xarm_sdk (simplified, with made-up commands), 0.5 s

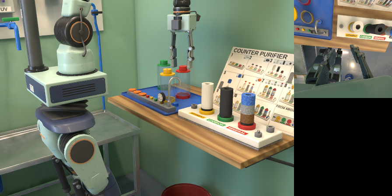R 400 -151 245, 0 -1 -100, 36 -93 1, 55. Base. Camera -385 -1095 479, 52 80 -29, 83 -56 -3
arm.set_servo_cartesian([400.4, -150.8, 245.4, 179.6, 0.3, 21.4])
arm.set_gripper_position(338)
base.move(0.0, 0.0, 0.0)

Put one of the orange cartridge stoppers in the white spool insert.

arm.set_servo_cartesian([384.1, -28.7, 218.9, 180.2, 0.4, 31.3])
